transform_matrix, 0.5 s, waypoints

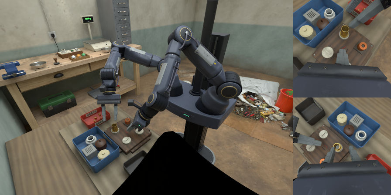R 550 -163 107, 38 41 -83, 73 -68 0, 46. L 505 -65 69, 35 -50 -79, -82 -57 0, 0. Base. Camera 816 380 591, -59 -60 -54, -71 71 -2
right matrix: 0.565 0.731 0.382 0.550 0.606 -0.682 0.410 -0.163 0.560 0.000 -0.829 0.107; gripper: 0.046
left matrix: 0.455 -0.818 0.351 0.505 -0.644 -0.575 -0.505 -0.065 0.614 0.004 -0.789 0.069; gripper: 0.000
base: 0.000 0.000 0.000

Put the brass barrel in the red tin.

right matrix: 0.557 0.742 0.374 0.547 0.614 -0.671 0.417 -0.135 0.560 -0.003 -0.829 0.106
left matrix: 0.455 -0.818 0.352 0.505 -0.643 -0.575 -0.505 -0.066 0.616 0.004 -0.788 0.069
